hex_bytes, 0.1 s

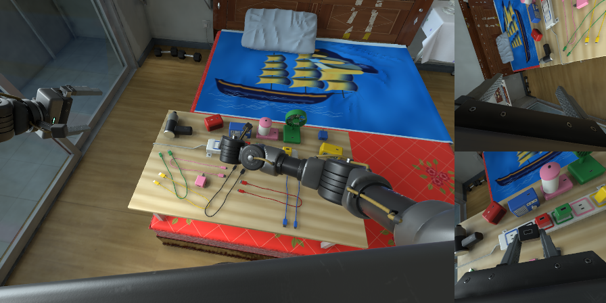R 38 720 506, 10 75 65, 94 14 -32, 37. L -374 440 420, 37 62 69, -52 76 -40, 110. Base. Head -5 57. Camera 1612, 0 84 55, 100 0 0

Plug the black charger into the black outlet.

7FD7B58518027F8757C2C800800800800800800000800800800800800
